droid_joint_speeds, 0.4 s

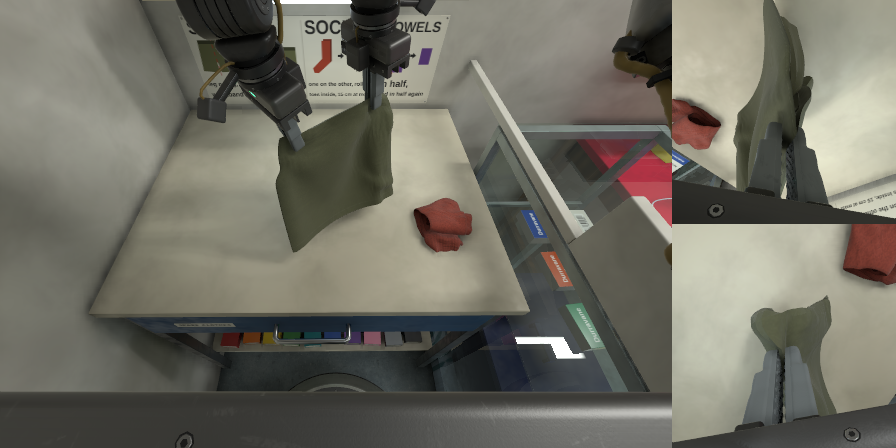R joints 125 -7 -128 63 -73 43 26, 615 -68 404, 8 -9 -99, -78 -62 0, 5. L joints 128 18 -109 110 -59 21 -45, 503 69 401, 16 -19 -97, 78 62 1, 6. Torso joints 672. Base. Head 0 54. Camera 123 1 696, 58 0 -81, 0 -100 0

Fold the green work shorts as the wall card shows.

[0.04, 0.14, 0.01, 0.17, 0.07, -0.02, 0.50, 1.00, -0.01, -0.06, -0.12, -0.31, 0.05, 0.18, -0.69, 0.96, -0.004, 0.000, 0.000, 0.000, 0.00, 0.00]
